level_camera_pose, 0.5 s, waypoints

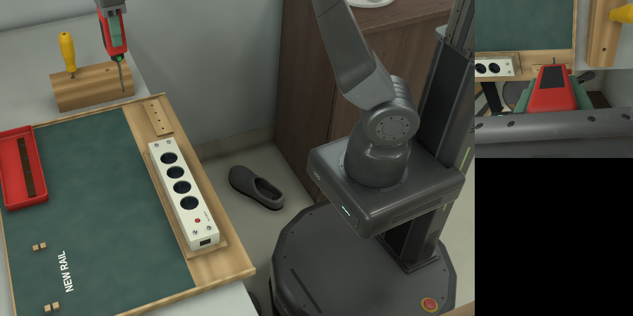R -257 655 1016, 0 100 -1, -43 1 90, 42. Camera 910, 0 71 71, 100 0 0
R436664504500600499457501590042

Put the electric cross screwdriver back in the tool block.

R420667536500600500458500591032
